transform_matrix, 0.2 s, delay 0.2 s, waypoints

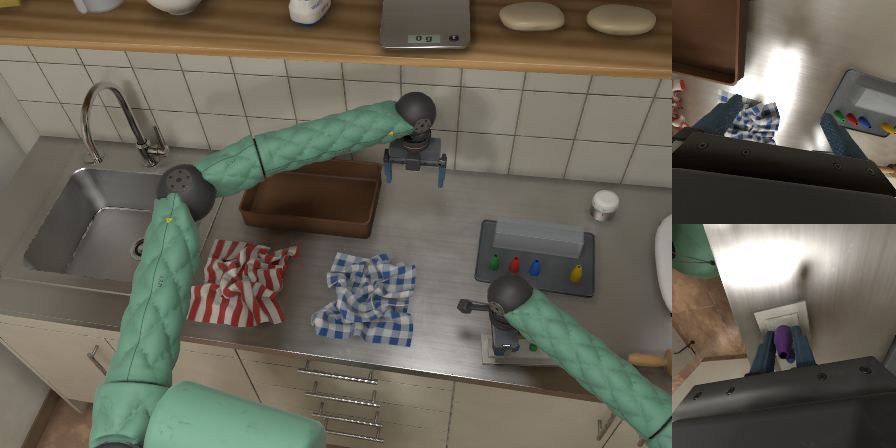R 569 -361 38, 0 0 -100, 99 12 0, 24. L 876 -136 218, 0 0 -100, 0 -100 0, 110. Base. Camera -120 -258 1351, 58 20 -79, 20 -98 -10
right matrix: -0.125 0.992 0.001 0.569 0.992 0.125 0.004 -0.361 0.003 0.002 -1.000 0.038; gripper: 0.024
left matrix: 1.000 0.001 -0.002 0.876 0.001 -1.000 0.002 -0.136 -0.002 -0.002 -1.000 0.218; gripper: 0.110
base: 0.000 0.000 0.000

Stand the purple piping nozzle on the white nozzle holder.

right matrix: -0.122 0.993 0.001 0.569 0.993 0.122 0.000 -0.361 0.000 0.001 -1.000 0.034; gripper: 0.038
left matrix: 1.000 0.001 -0.001 0.875 0.001 -1.000 0.001 -0.136 -0.001 -0.001 -1.000 0.218
base: 0.000 -0.001 0.000
